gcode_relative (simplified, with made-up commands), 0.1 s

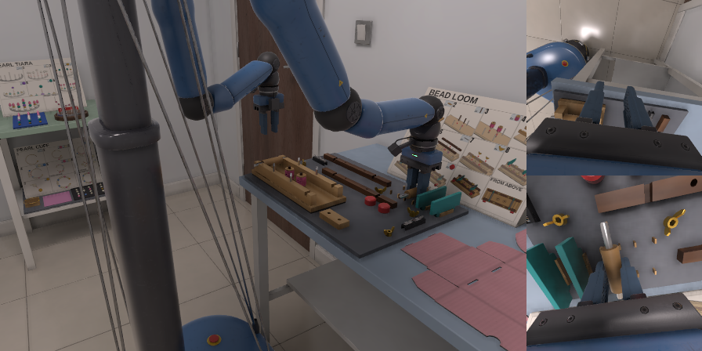R 585 -179 41, 0 0 -100, 1 100 0, 23. L 422 327 119, 0 0 -100, 100 -1 0, 32. Base. Camera -270 -829 515, 46 80 -39, 86 -51 -2

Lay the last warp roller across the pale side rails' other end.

T1 G91 G1 X-7.1 Y3.6 Z7.8 A0.0 B0.0 C0.0 S0.0
